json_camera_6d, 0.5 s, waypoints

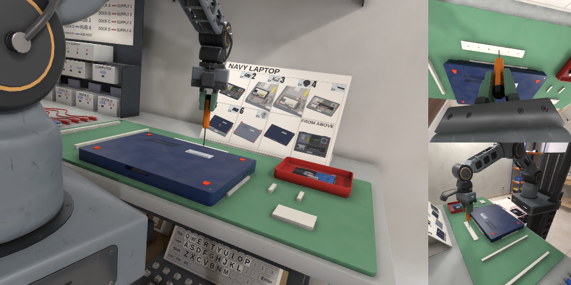R -18 -103 801, -11 96 27, 98 15 -10, 18. Base. Camera 257, 12 -96 -27
{"arm": {"position": [-0.018, -0.103, 0.801], "rotation": [0.138, -0.255, 0.957, 0.984, 0.147, -0.103], "gripper": 0.018}, "base": [0.000, 0.000, 0.000]}

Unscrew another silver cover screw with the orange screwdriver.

{"arm": {"position": [-0.015, -0.103, 0.792], "rotation": [0.138, -0.256, 0.957, 0.984, 0.147, -0.103], "gripper": 0.008}, "base": [0.000, 0.000, 0.000]}
